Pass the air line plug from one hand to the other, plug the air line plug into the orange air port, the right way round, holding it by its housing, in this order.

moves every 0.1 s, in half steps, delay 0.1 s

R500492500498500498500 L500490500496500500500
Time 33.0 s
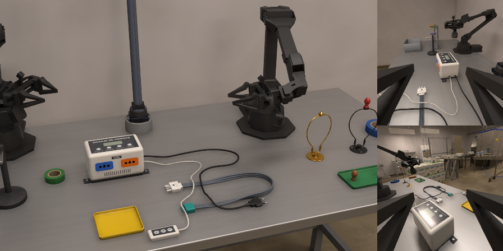C528 R402655585591508460460504409066 L536657587403515482482506598066

R506494494492498502500 L496496494498498498500
R512496488480494508500 L488504486500498492500
R530502480460486520500 L476520476502496482500
R552506476438474533500 L464536466506494472500
R570512471418462543500 L452550458508492462500
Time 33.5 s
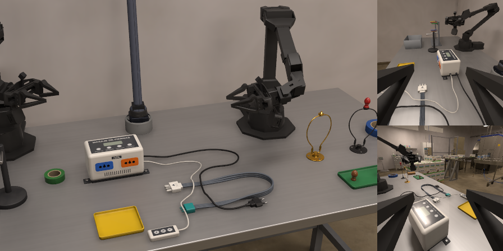C528 R403656584592510462463489408066 L534660586404520481481505598066

R582520465402454551500 L444560452510490456500
R586528459392450555500 L440564447512490452500
R588534453388446555500 L437564443512490452500
R590538447386444551500 L435566439512490450500
R592538445386438545500 L433570437510490450500
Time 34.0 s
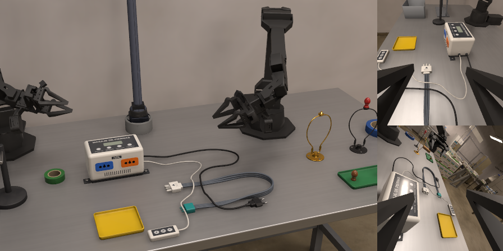C528 R418663577595525481506425434066 L524673577416550478476501597066

R594536449386434541500 L429572439510492450500
R594536453388428537500 L425572443510492452500
R594534457388424533500 L426572447508494456500
R594534455390420529500 L430574451506496462500
R594534455392416525500 L436576459502498474500
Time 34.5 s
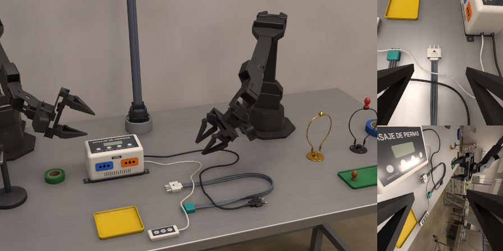C528 R435671568590543499543411515066 L512689567438576480469500595066

R594534455394412521500 L444574466498500484500
R594532455396408519500 L454562474
R592532455400404517500 L466544480
R592530455404402515500 L478524484
R588530453408402511500
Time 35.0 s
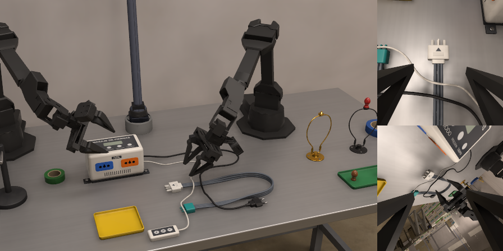C528 R451679559578561513521455587066 L504704563447583482469501595066

R580524459422410509500
R564516467436426507500
R548506480456448504500
R530496488474468500500
R518490494486484498500
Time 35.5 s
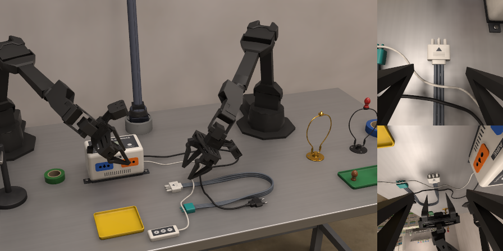C528 R464686552564574520473498596066 L503706563447583482469501595066

R512488496
hold
hold
R506484498 L490488492496500502491
L488504494496498504500
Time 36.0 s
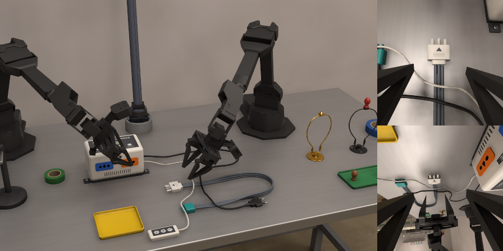C528 R465686552563575521469500595066 L503706563447583482469501595066

L482520494498494504500
L474534488496492504500
L468542484496490504500
L466540484
L470532484
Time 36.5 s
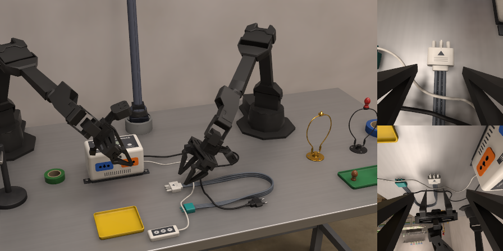C528 R465686552563575521469500595066 L500712561446582479465502594057

L474516484
hold
L486492486494500504500
hold
hold
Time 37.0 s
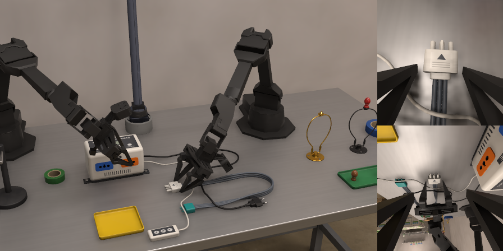C528 R465686552563575521469500595066 L497717560447582478464501593057

L492486492496498502460
L492488492496500502460
L492488494496500502460
L494488494496500502460
L494488494496500502490
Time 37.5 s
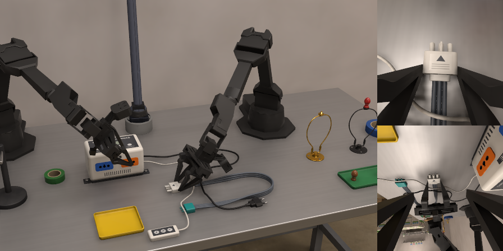C528 R465686552563575521469500595066 L497717560446581477464502593041

L494488494496500502490
L494488494498500502490
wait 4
R512494500498500496500 L490460494496500502500
R518504502498502496500 L482438494494500504500
R530516504498506494500 L466432490496502502500
R540528504496508492500 L448428484496502502500
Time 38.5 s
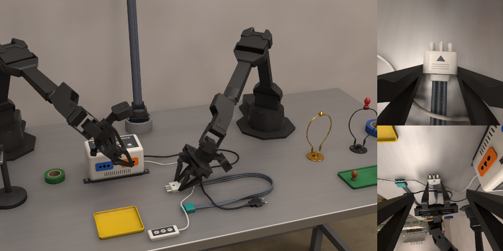C528 R466687552563575520469501595066 L497716560447582478463501593041

R548538506496508492500 L430422477
R550540508494506494500 L424428475
R544530508496504494500 L436444479
R534516506496504494500 L454462484
hold
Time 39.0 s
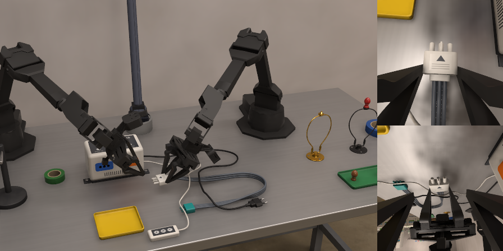C528 R473695553566573516473503596066 L487707558447582478463501593041

hold
hold
hold
R518496500496498496491
R528504504496498494500
R542518508496498492500
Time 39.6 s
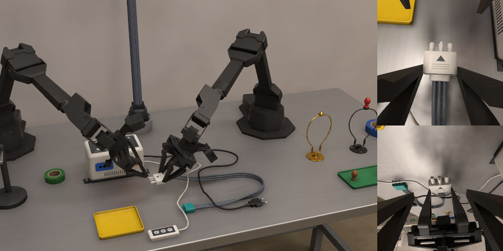C528 R475697553567573515474504597064 L485706557447582478464502593041

R548526510496498490500
R548526510
R542518508498500494500
R532506504
hold
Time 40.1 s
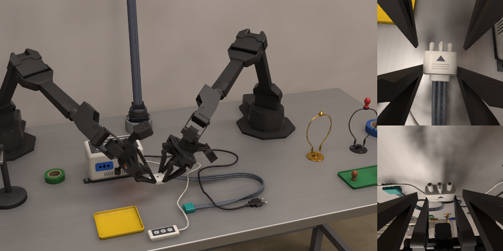C528 R481704555568571515473506596057 L485706557447582478464502593041

hold
hold
hold
R510482496498502496460
R510482496498502496460
R510482496498502496460
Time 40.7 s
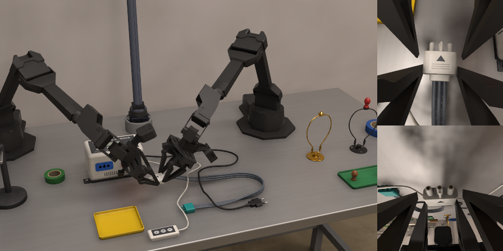C528 R483706555568572515473506596057 L485706557447582478464502593041

R510482496498502496460
R508482496498502496490
R508482496498502496490
R508482496498502496490
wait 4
L490482496498500502525
hold
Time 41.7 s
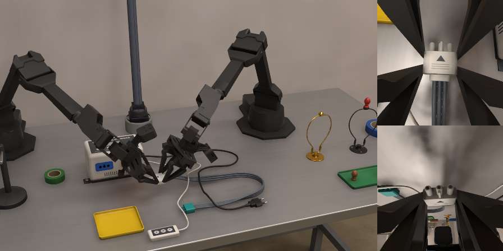C528 R483706555568572515473506596041 L485706557447582478464502593041

hold
hold
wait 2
L496472494496500504500
L504450494494500506500
R504472494498500494500 L514428498492498506500
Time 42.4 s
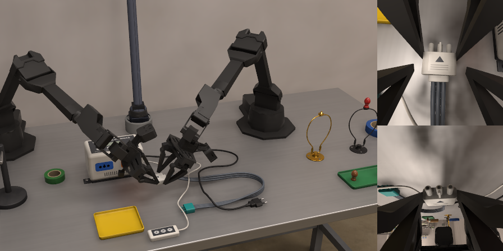C528 R483706555568571515474506596041 L484706557447582478464502593066

R500454488494500492500 L528406502
R486450484 L540382514490500508500
R466458478494502492500 L550364526490502514500
R444468476 L556356544488504520500
R426472473494502494500 L563354561484504528500
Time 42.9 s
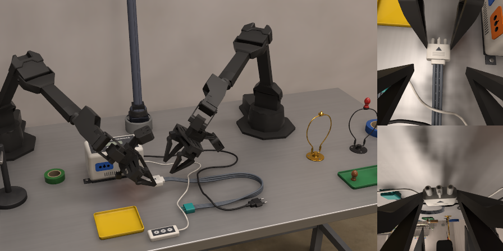C528 R480707554568572515473506596041 L490696560445581478464501593066

R424488471496504496500 L565356577482504534500
R430512477498504498500 L565362591482504538500
R450522482500504500500 L565364595484504540500
R470518488 L565366599484504540500
R488508490 L561376593486504538500
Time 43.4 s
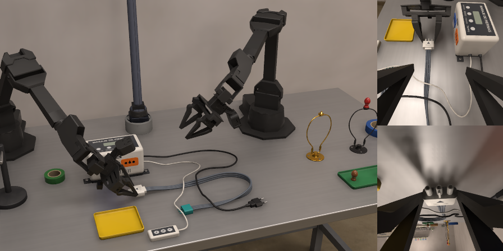C528 R467715551566573515473504596041 L502675575430567475468502595066

R498504492 L553392582488504534500
R500502494 L541414562490504526500
R502502496 L528440540492502518500
L518458524
hold
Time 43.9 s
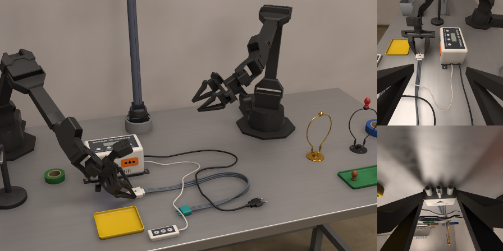C528 R466716551567573514474505596041 L510661587419553475471501596066

hold
hold
hold
R500500498500500500522
hold
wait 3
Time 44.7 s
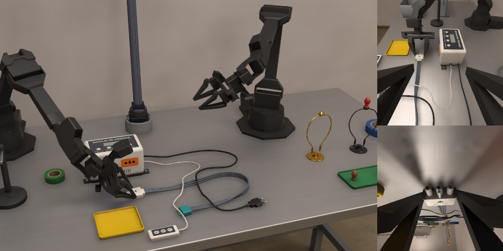C528 R466716551567573514474505596041 L511660587419552475470500596066

hold
L504478506494500504500
R502494494498502498500
R504488494
R510480496496502498500
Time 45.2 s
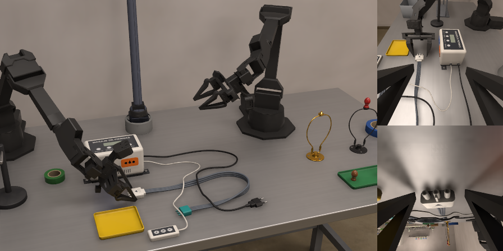C528 R466717551567573515474504596063 L511660587418552475471500596066

R514468498492500502500
R520450500488500510500
R522450504484498522500
R522468506484498532500
R520476508482496538500
R520480504480496544500
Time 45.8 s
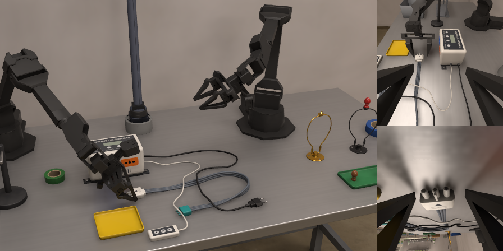C528 R467717552557581512474504597063 L511660587418552475470500596066

R520484500480496548500
R520482498478496550500
R520476496478498548500
R518472496476498548500
R518472498478498548500
